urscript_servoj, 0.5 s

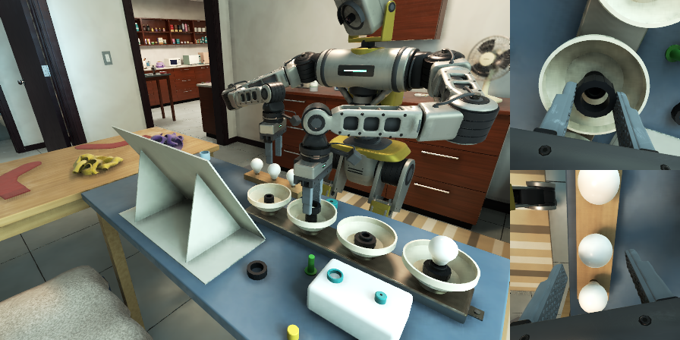R joints 60 47 -69 129 -106 101 -30, 325 -155 110, -1 0 -100, 96 29 -1, 65. L joints 76 26 -81 85 -103 91 157, 487 103 95, 0 0 -100, 99 16 0, 41. Torso joints 416. Base. Camera 999 422 450, -65 -65 -40, -69 72 -4
servoj([1.0521, 0.8137, -1.2009, 2.2465, -1.8516, 1.7707, -0.5274]) # right
rq_move(104) # right
servoj([1.3195, 0.4616, -1.4219, 1.4911, -1.7969, 1.5852, 2.7374]) # left
rq_move(160) # left
set_torso([0.416])
set_base([0.000, 0.000, 0.0000])

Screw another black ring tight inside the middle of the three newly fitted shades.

servoj([1.3002, 0.4591, -1.4321, 1.4821, -1.8128, 1.5636, 2.7328]) # left
rq_move(168) # left
